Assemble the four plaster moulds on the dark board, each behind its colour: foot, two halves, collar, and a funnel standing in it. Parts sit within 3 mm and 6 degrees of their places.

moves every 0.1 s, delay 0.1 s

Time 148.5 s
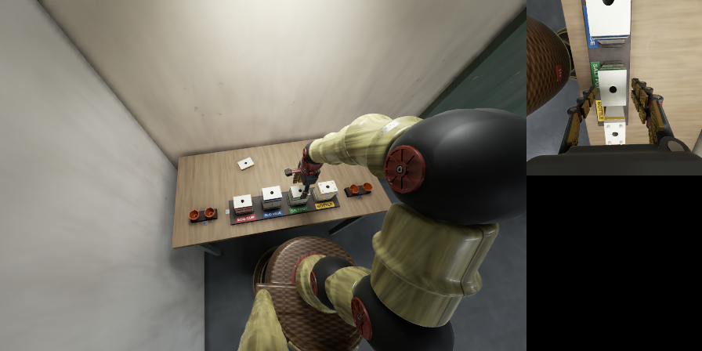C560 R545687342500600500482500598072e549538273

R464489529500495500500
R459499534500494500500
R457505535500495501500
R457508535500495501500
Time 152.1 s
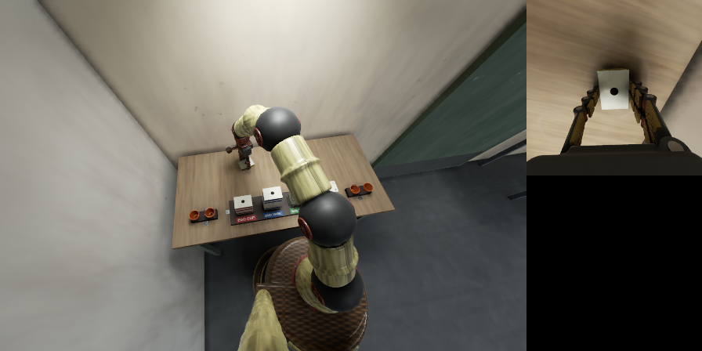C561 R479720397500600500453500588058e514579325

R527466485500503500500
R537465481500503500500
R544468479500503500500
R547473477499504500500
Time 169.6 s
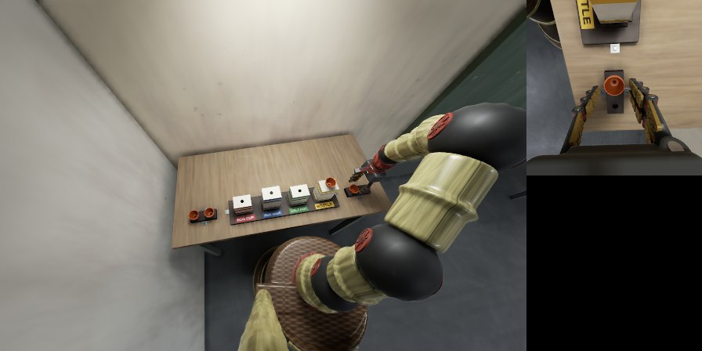C560 R624707351500600500484500599061e586556297

R498516499
R499512499
R499506498
R499501498
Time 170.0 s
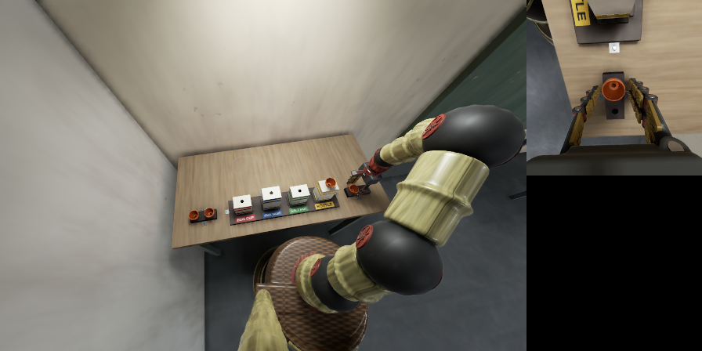C561 R623713351501600500484500599058e587559300

hold
hold
hold
hold
R499498499500500500495
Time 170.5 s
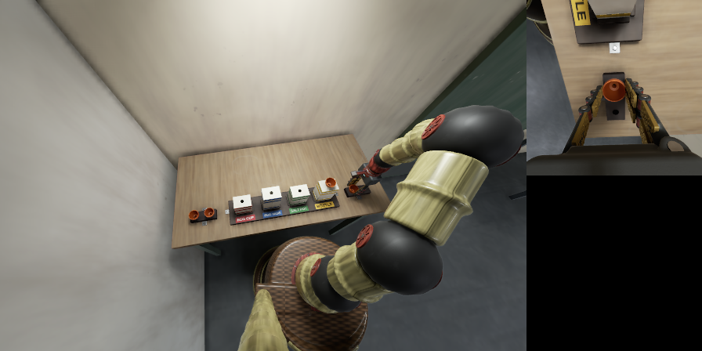C561 R623713351501600500484500599045e587559300

hold
R499498498
hold
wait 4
R499491499
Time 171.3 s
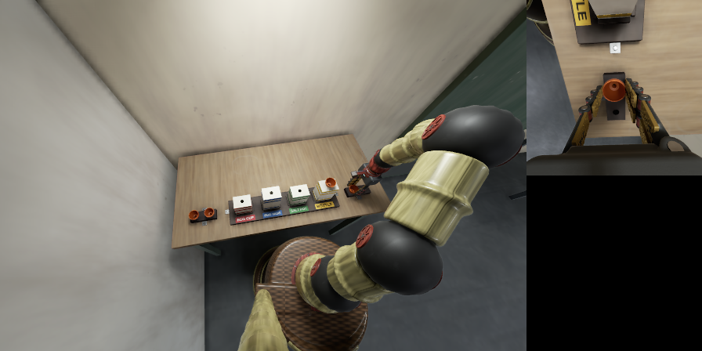C561 R623713351501600500484500599045e587559300

R499482499
R497467499
R494457498
R490448498
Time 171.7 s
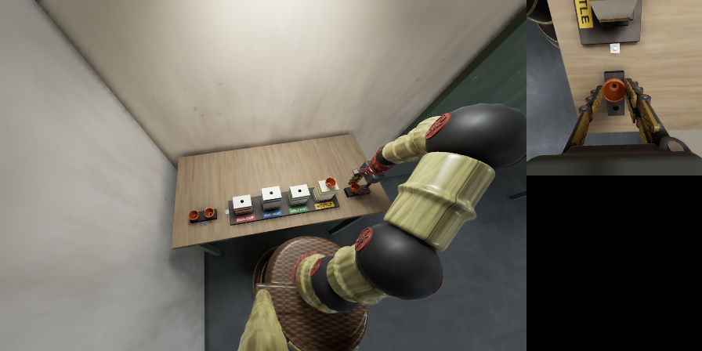C561 R623704350501600500484500599045e582552294

R486446497500500500500
R480446496
R474449495
R466454494
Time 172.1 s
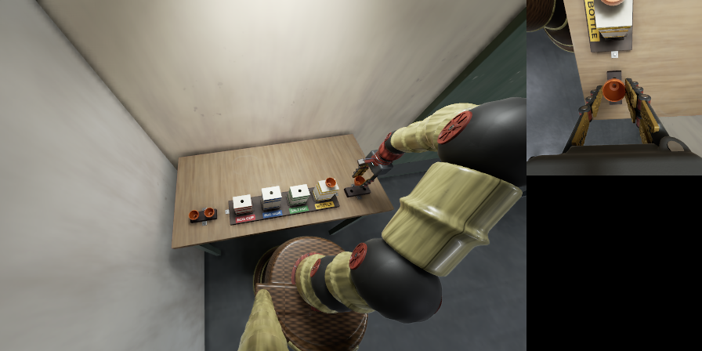C560 R616682350502600501484499599045e572542282

R460460494
R454468492
R450474491
R446482491
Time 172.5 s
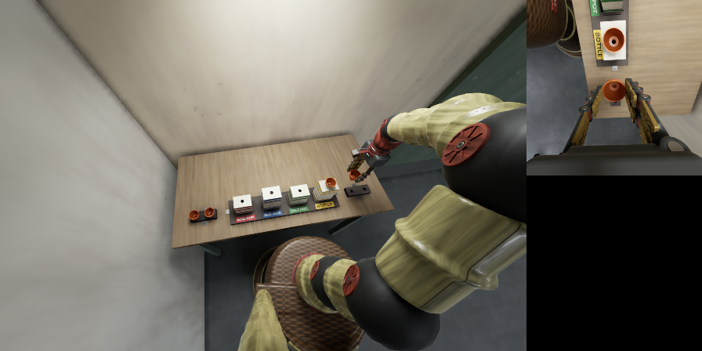C560 R600667347502600501484500599045e560535269

R445488491
R444494491
R444498491500499502500
R444503490
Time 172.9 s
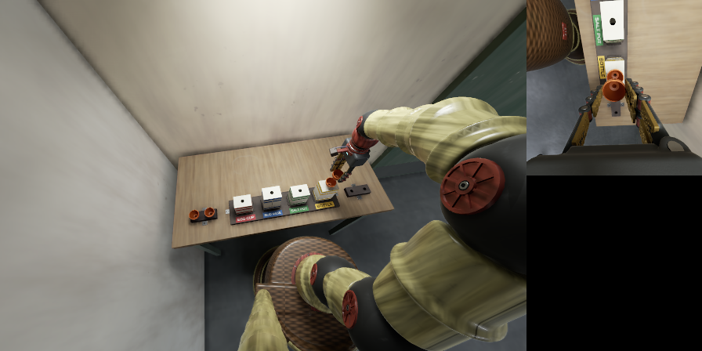C560 R577663344502600500484500599045e553533260

R445507490
R449514491
R455522492
R467528494
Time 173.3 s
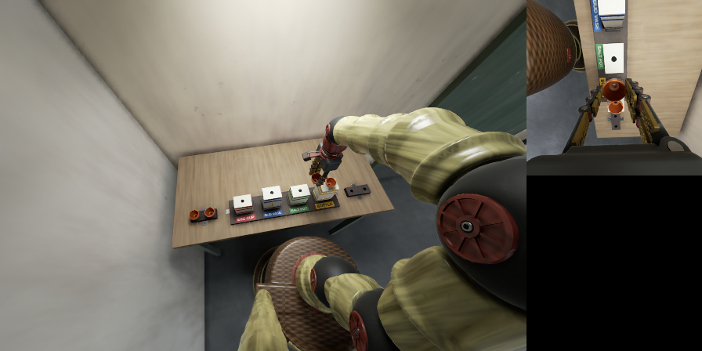C560 R558666342502600501483500599045e551533258

R479530496
R490525497
R497516498
R500507498
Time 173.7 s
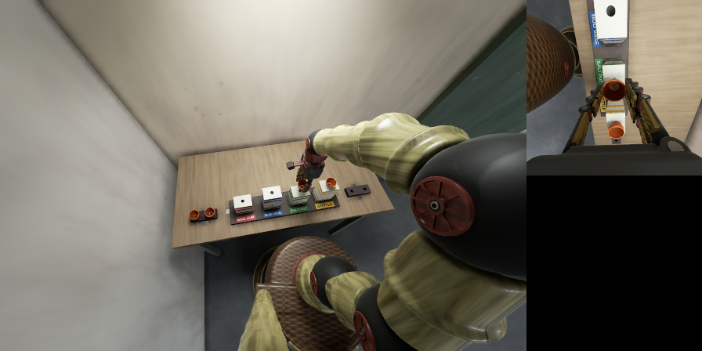C560 R547678340501600500483500599045e550536264

hold
hold
hold
hold
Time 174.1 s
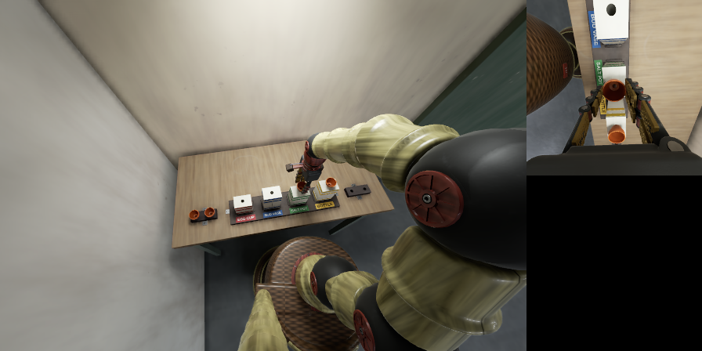C560 R547680340501600500483500599045e550536266

hold
R502499500
R503499500
hold
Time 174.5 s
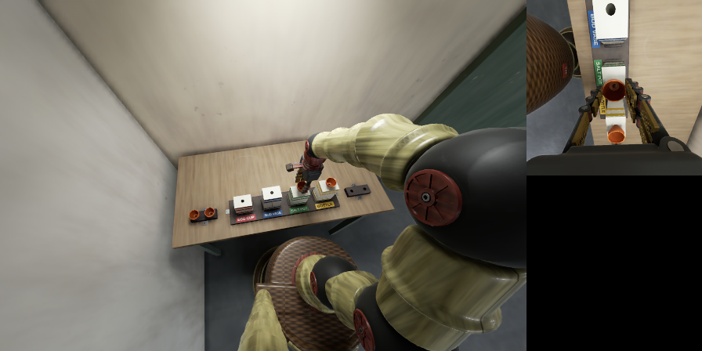C560 R547680340501600500483500599045e550536266

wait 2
R501500498
R501501498
R501503498
R501504499
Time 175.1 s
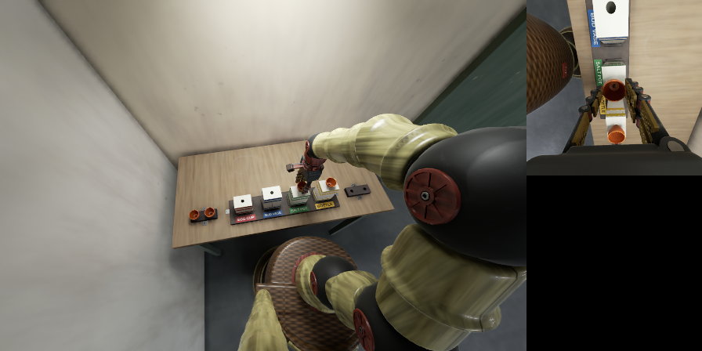C560 R548681340501600500483500599045e550536266

R501504499
R501504499
R501504498
R501504498
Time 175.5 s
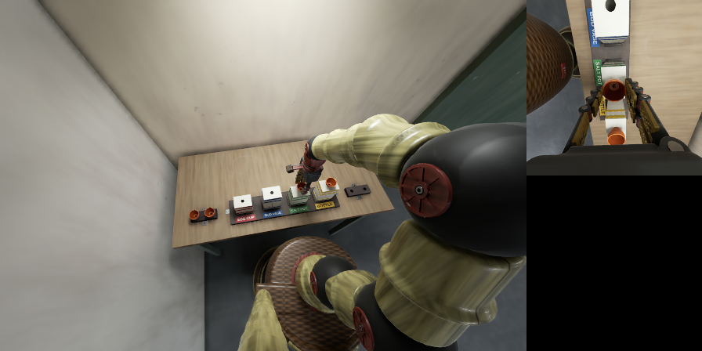C560 R548683340501600500483500599045e550537268

R501504499
R501504499
R501502499
R501500499
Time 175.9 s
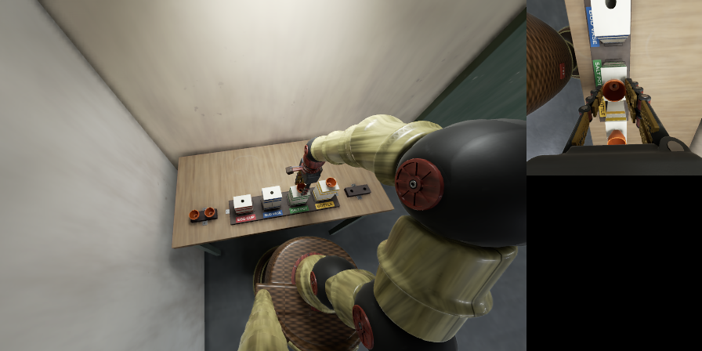C560 R548685340501600500483500599045e550538270

hold
hold
R501498499500500500516
hold
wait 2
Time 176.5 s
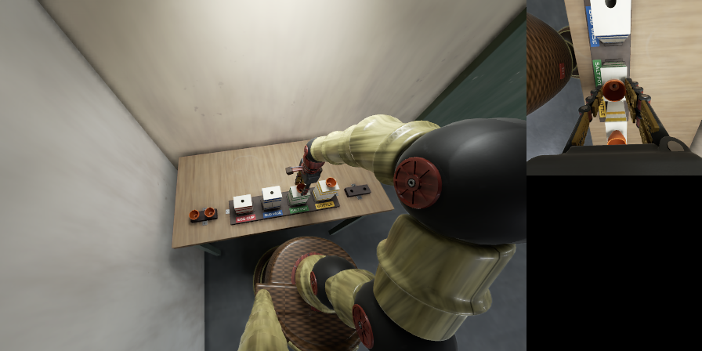C560 R548685340501600500483500599045e550538270

hold
hold
hold
hold
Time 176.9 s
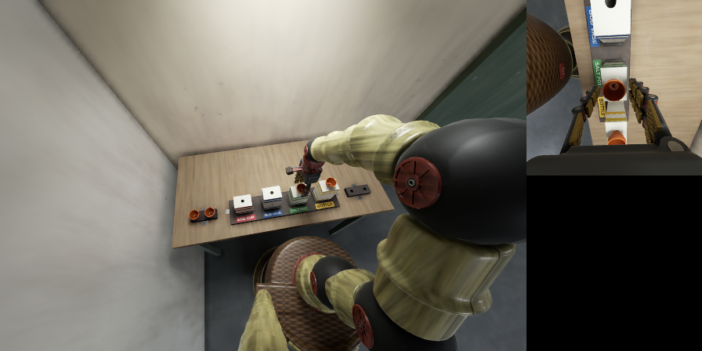C560 R548685340501600500483500599061e550538270

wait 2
R499492499
R497485498
R488478497
R478476494
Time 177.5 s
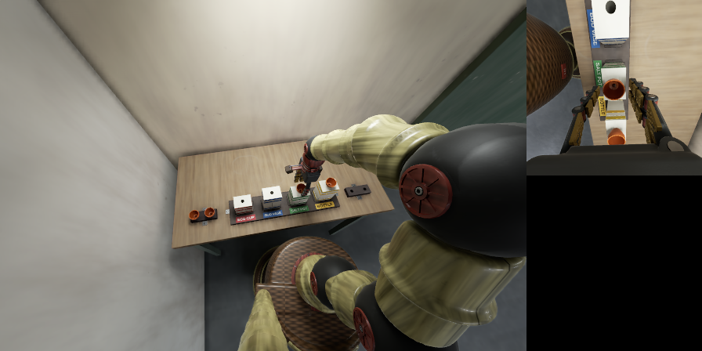C560 R546682339501600500483500599061e550537268

R464479492
R454486490
R448493490
R446498490
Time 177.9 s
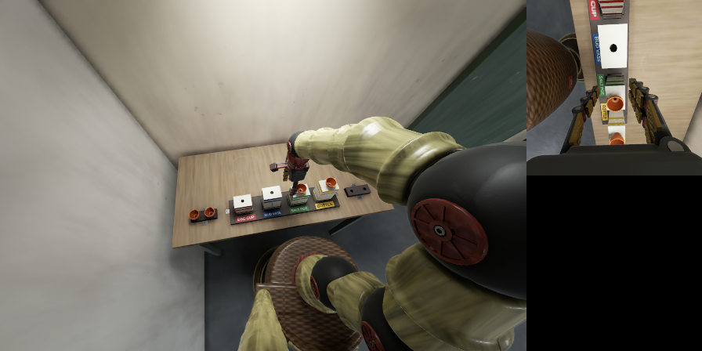C560 R530674337502600501483500599061e548535261

R445502489
R445504489
R446507489
R446508489
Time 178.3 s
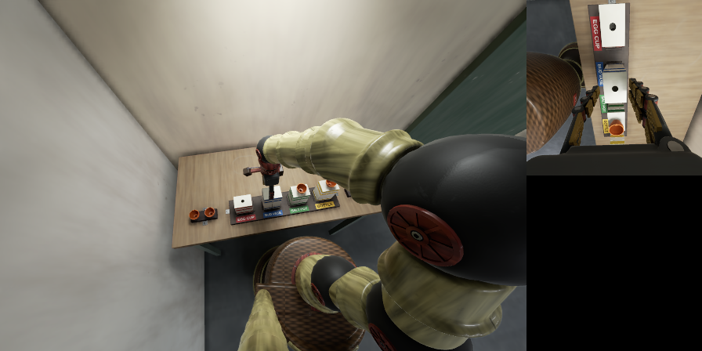C560 R507676333502600501483500599061e543535264

R446510489
R446510489
R447512488
R447512488
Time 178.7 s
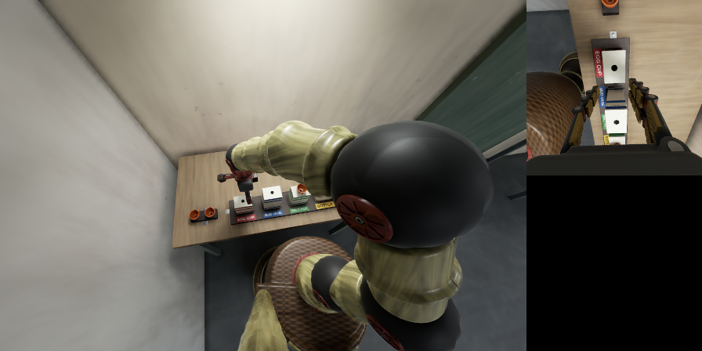C560 R484680329502600501483500599061e533538270

R447513489
R447513489
R448516489
R449518490
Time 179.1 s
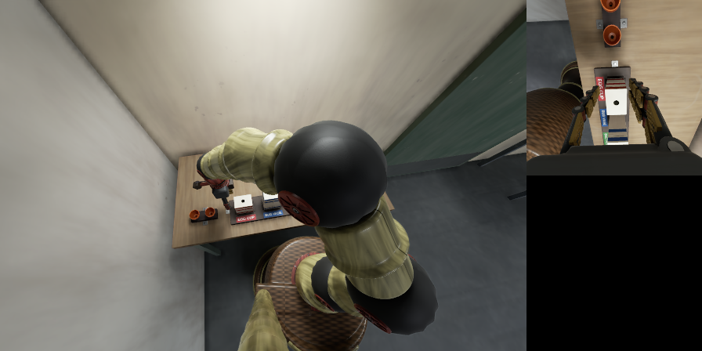C560 R459687324502600501483500599061e517544276

R452523490
R456528491
R466532493
R477532495
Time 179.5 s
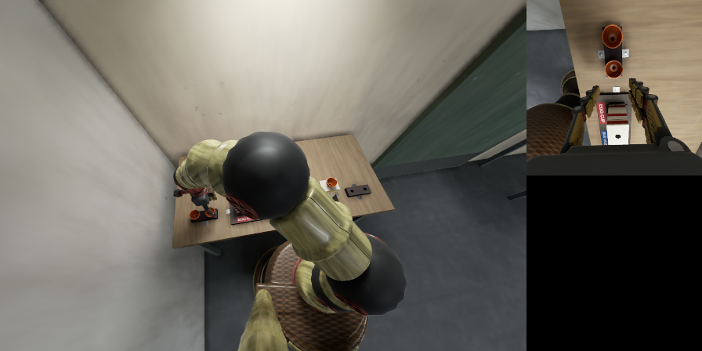C560 R443696322502600501483500599061e505551279

R489525497500501502500
R497516498
R501506499
hold
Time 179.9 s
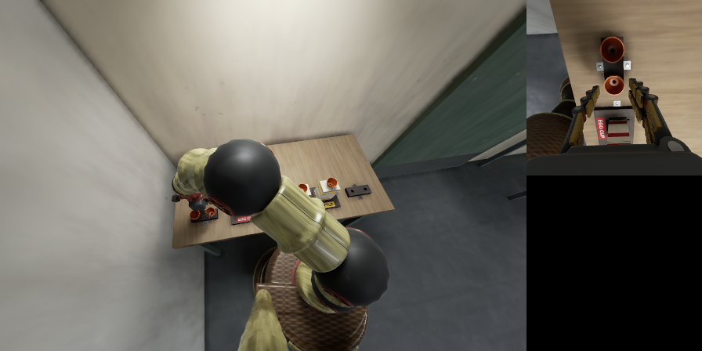C560 R438706320501600500484500599061e497558282

R501499499
hold
hold
hold
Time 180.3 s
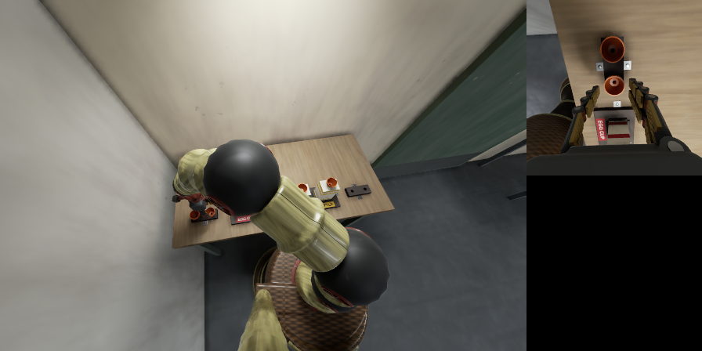C560 R438706321500600500484500599061e497558283

R501506499
R501513499500499500480
R501515499
R500511500
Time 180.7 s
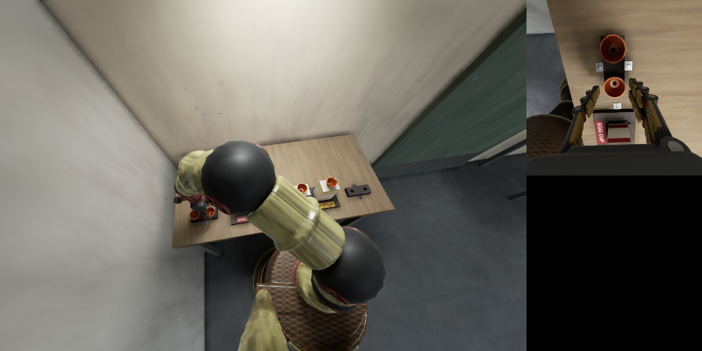C560 R438711321501600500483500599061e495561284

R501506499
hold
hold
hold
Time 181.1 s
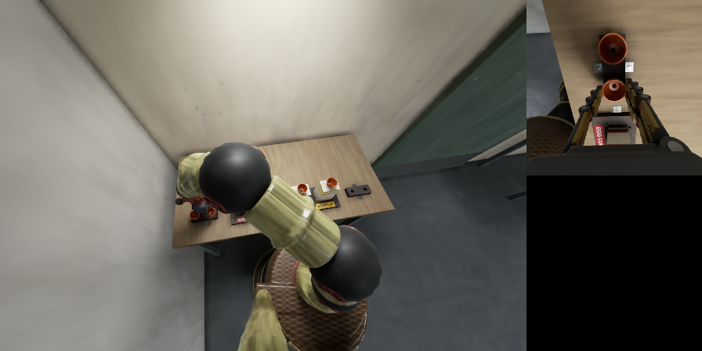C560 R438713320501600500483500599045e494562285

hold
R500498500500500500496
hold
hold
hold
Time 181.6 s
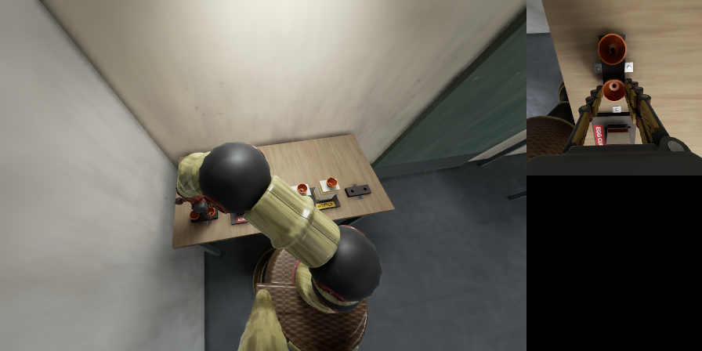C560 R438713321501600500483500599045e494562285

R501492499
R502483499
R504469499
R508459500
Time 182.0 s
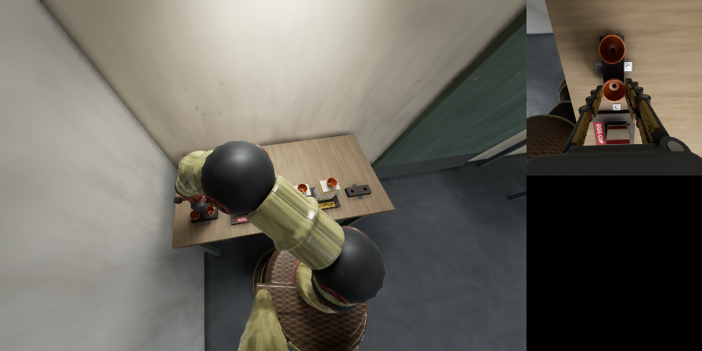C560 R438709321500600500483500599045e495560284

R514452501
R521451503
R531455505
R539463507
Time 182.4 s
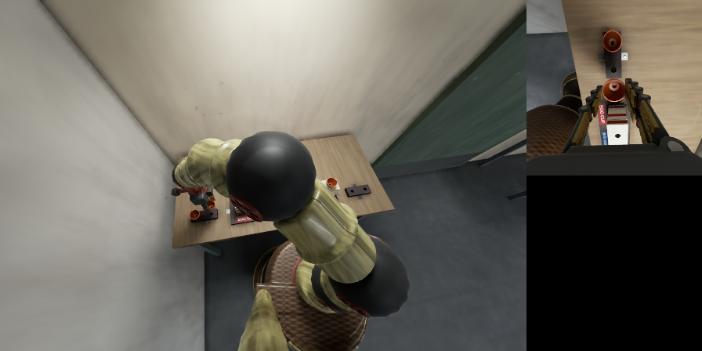C560 R447688322500600501483499599045e510547277

R546473508
R550480509
R552488509
R550494509
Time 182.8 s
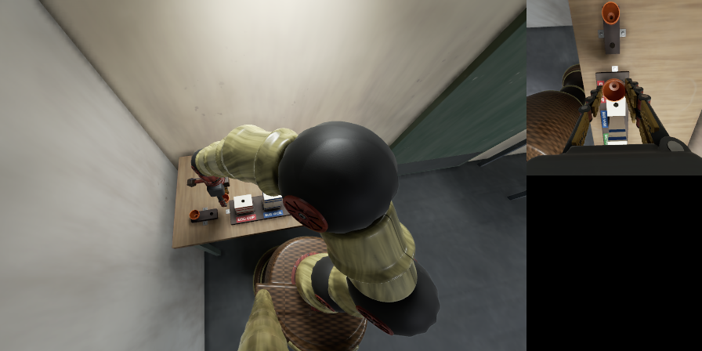C560 R466679326499600500483500599045e525540272

R541503507
R530509505
R517513503
R508511501
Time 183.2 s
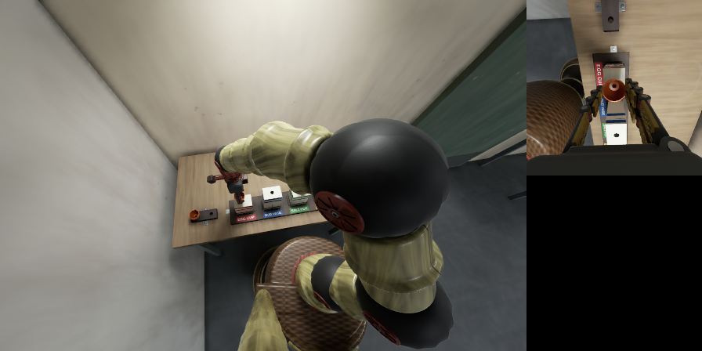C560 R479682329500600500483500599045e529540273

R503506499
hold
hold
hold
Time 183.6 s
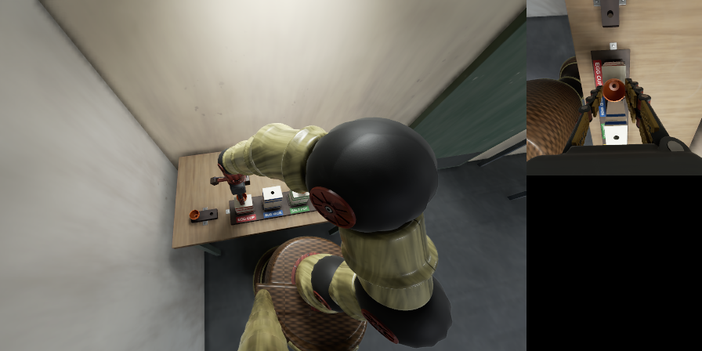C560 R480684329501600500483500599045e528540273

R501499500
R501501500
R501502499
R501503498
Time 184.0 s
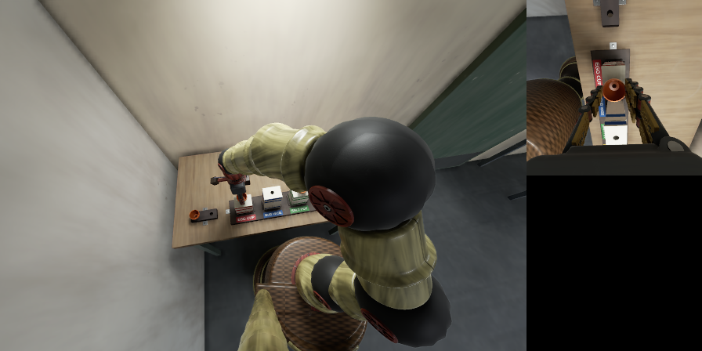C560 R479685329501600500483500599045e528541274

R501504498
R501504499
R501504500
R501504499
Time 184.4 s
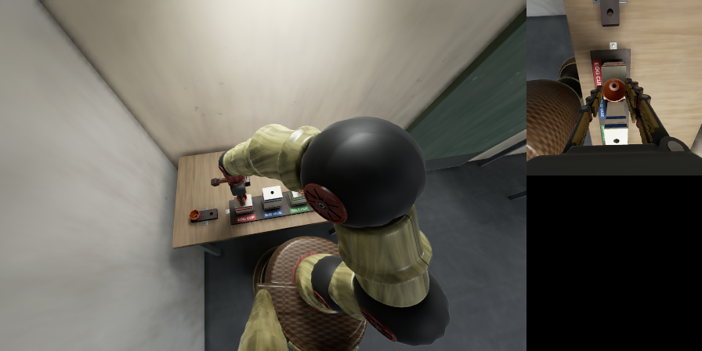C560 R479687329501600500483500599045e527541275

R501505498
R501504498
R501502499
R501500500
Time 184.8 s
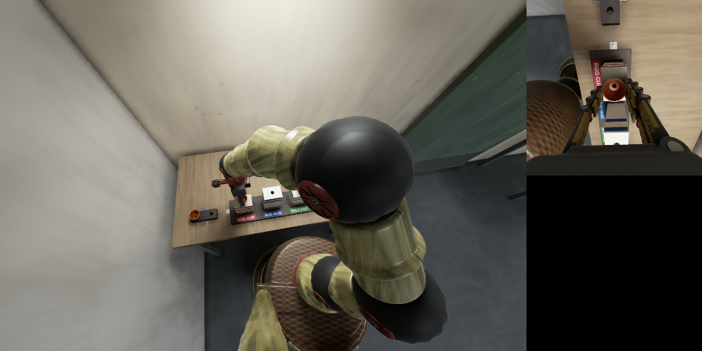C560 R479689329501600500483500599045e526542276

hold
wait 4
R501498498
hold
hold
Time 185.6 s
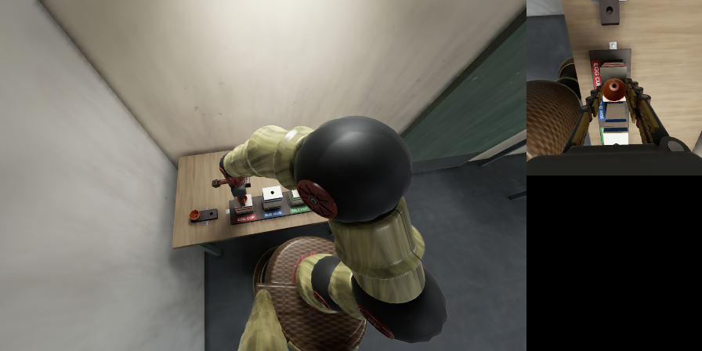C560 R480690329501600500483500599045e526542276

hold
R501498499500501500516
hold
hold
hold
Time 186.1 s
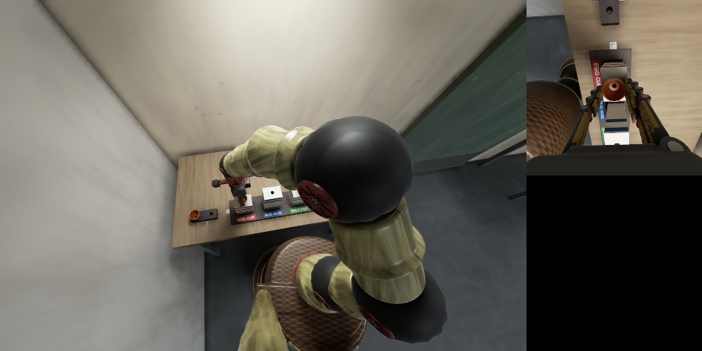C560 R480690329501600500484500599045e526542276

hold
hold
hold
hold
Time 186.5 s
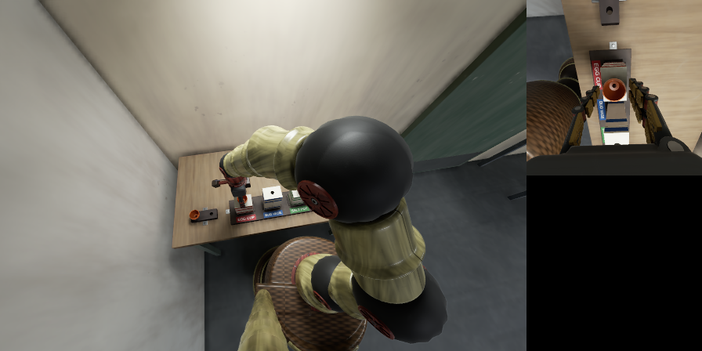C560 R480690329501600500484500599061e526542276

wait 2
R500492499
R498486498
R490480497
R482480494
R468485493
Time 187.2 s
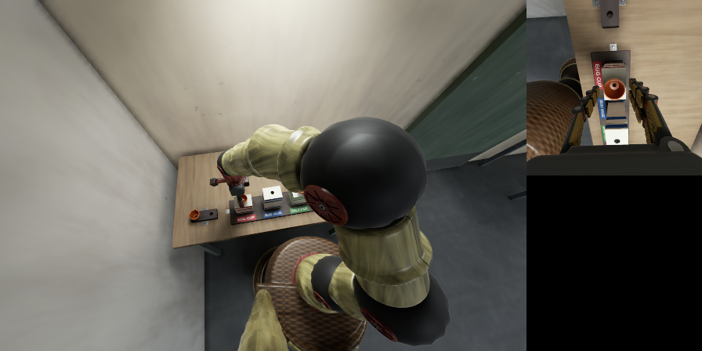C560 R476684328501600500484500599061e527540273

R457492491
R451500490
R449505489500500501500
R450510489
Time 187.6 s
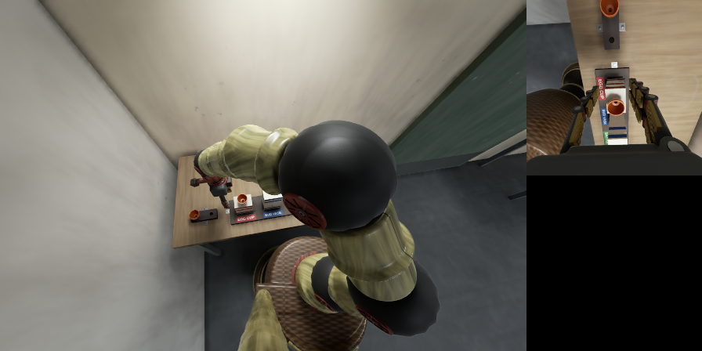C560 R461682325501600500484500599061e520542274

R451512489
R451515489
R452518490
R454523491
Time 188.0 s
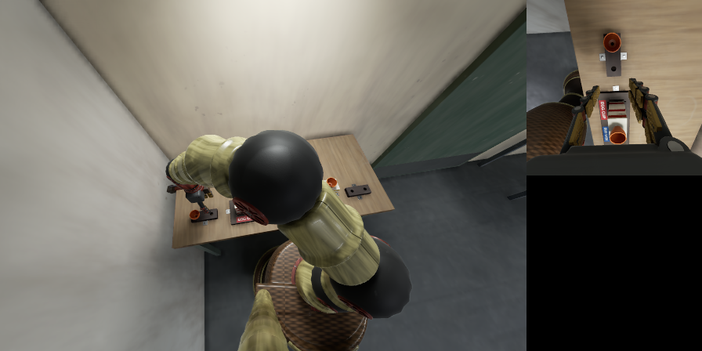C560 R437688321502600500484500599061e502551278

R459527491
R469529493
R480528495
R490522497
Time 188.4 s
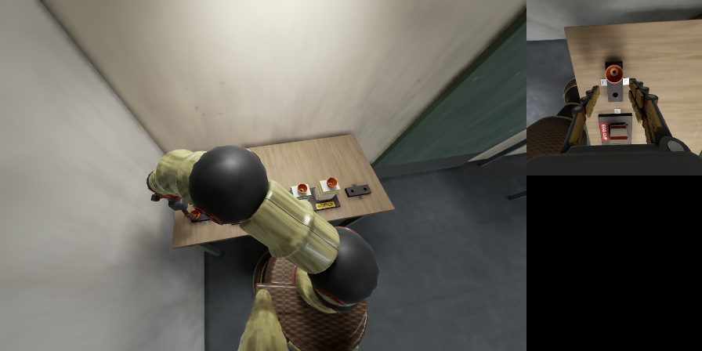C560 R423699318502600500484500599061e492559280

R497514499
R501505500
R502501499
hold
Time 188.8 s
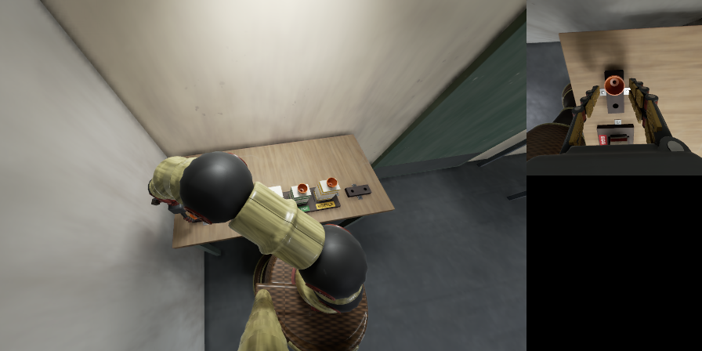C560 R420706317501600500484500599061e487564282

hold
R501506500
R501513500500499501480
R501516499
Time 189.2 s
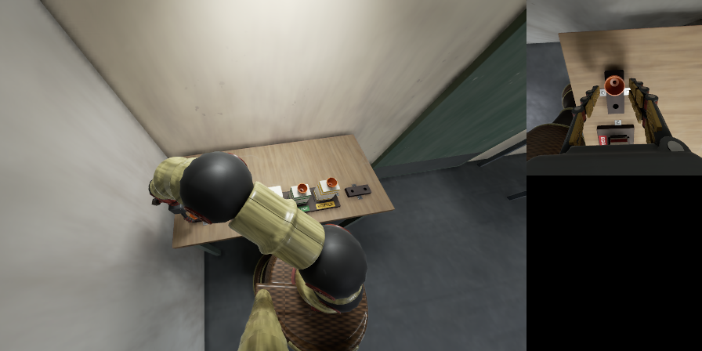C560 R419707318500600500484500599061e487564282

R500512499
R501506499
hold
hold
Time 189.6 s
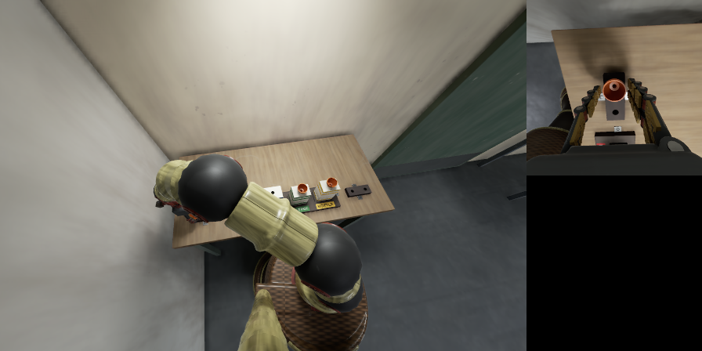C560 R420713317500600500483500599053e485567283

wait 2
R501498499500500500495
hold
R501498499
hold
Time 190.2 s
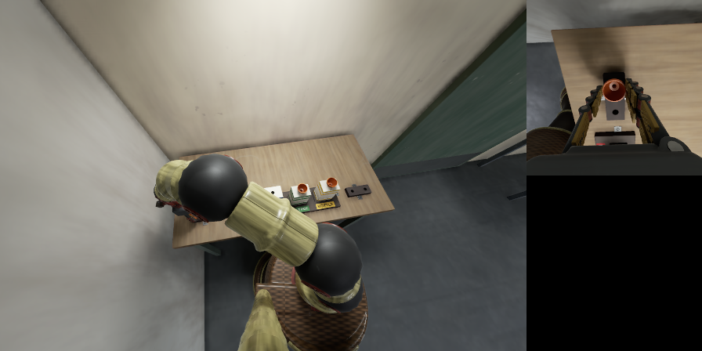C560 R420713318500600500483500599045e485567283

R501497499
R501492499
R501484499
R503472499
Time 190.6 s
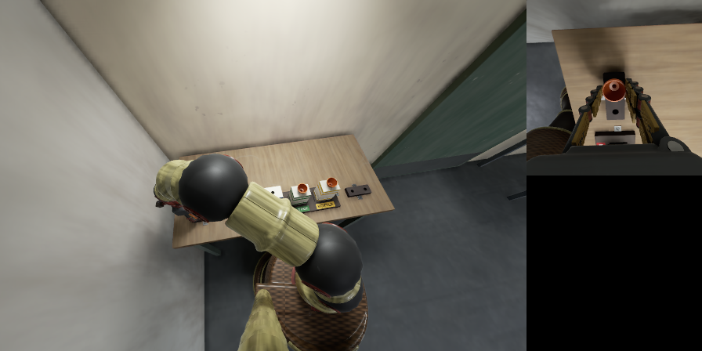C560 R420711318500600500483500599045e486566282

R507463500
R518457503
R530458504
R539462506
